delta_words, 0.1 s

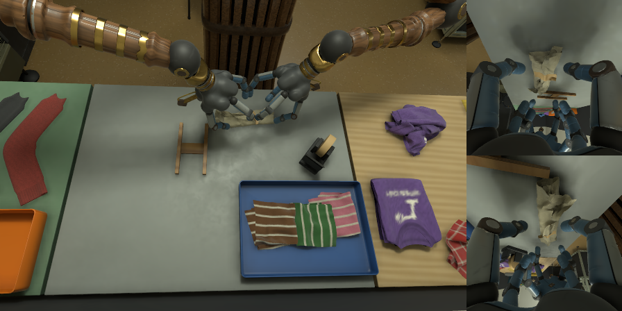R 55 704 445, 50 86 8, 50 -35 79, 96, tips 0 -58 179, 58 0 179, 0 57 179, -57 0 179. L 159 725 478, -54 83 -15, 75 39 -53, 110, tips 0 65 179, 64 0 179, 0 -64 179, -65 0 179. Base. Camera 800, 6 93 37, 100 -7 0

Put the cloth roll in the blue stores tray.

R left 3 near 1 cw 1 tipleft 1 open 1t500500500i500500500m500499500r501500500 L left 4 down 2 near 1 tipaway 0 open 1t500500500i500500500r499500500 B500500500
